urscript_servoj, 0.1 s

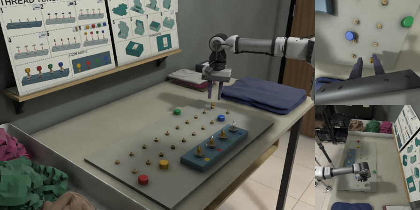R joints 65 89 -92 89 -91 87 82, 766 -195 86, 0 0 -100, 85 53 0, 29. Torso joints 652. Base. Camera -42 793 597, 70 -59 -40, -64 -77 0
servoj([1.1377, 1.5562, -1.6129, 1.5620, -1.5837, 1.5256, 1.4388])
rq_move(188)
set_torso([0.652])
set_base([0.000, 0.000, 0.0000])

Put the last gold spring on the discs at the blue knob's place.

servoj([1.1088, 1.5461, -1.6233, 1.4749, -1.5962, 1.5073, 1.8797])
